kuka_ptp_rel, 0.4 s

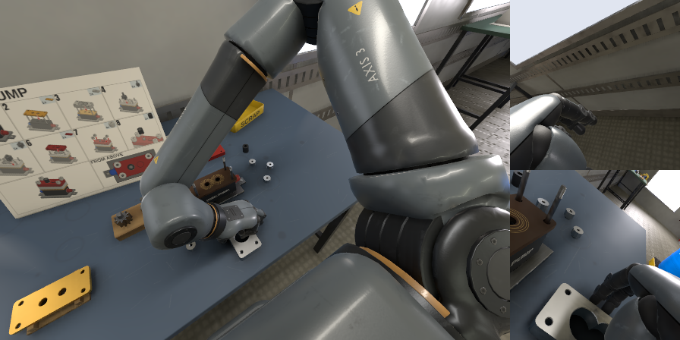R joints 124 41 -118 126 -72 82 -1, 312 -114 840, 1 0 -100, 2 -100 0, 69, tips 16 3 124, 27 89 125, 6 89 125, -13 40 63. L joints -35 59 64 135 61 -101 45, 313 567 1011, 0 1 -100, -70 -71 -1, 96, tips 17 13 122, 29 -106 123, 6 -107 125, -18 -107 121. Torso joints 532. Base. Camera 117 -41 1285, 57 -35 -74, -52 -85 0

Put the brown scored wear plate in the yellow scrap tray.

R: PTP_REL {A1 5.24, A2 6.92, A3 3.55, A4 2.24, A5 2.52, A6 5.64, A7 -7.17}
R: GRIP(69.4)
R: SET_thumb({thumb_x 1.0, thumb_y 0.3, thumb_z 0.0})
R: SET_ring({ring_x 0.3, ring_y 0.1, ring_z 1.1})
